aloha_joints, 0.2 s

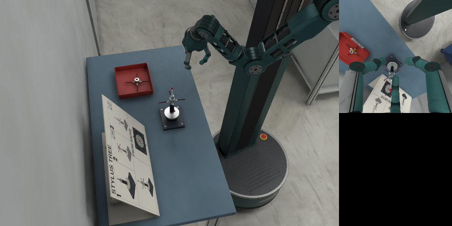R joints 116 30 108 -37 -112 -141, -168 -363 262, 1 0 -100, 100 3 1, 51, tips 0 -34 152, 29 17 152, -29 17 152. Torso joints 823. Base. Camera 664 -918 1254, -52 28 -81, 46 89 1
[2.033, 0.531, 1.888, -0.649, -1.958, -2.461, 0.35, 0.000, -0.034, 0.152, 0.029, 0.017, 0.152, -0.029, 0.017, 0.152, 0.823, 0.000, 0.000, 0.000]

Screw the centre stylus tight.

done
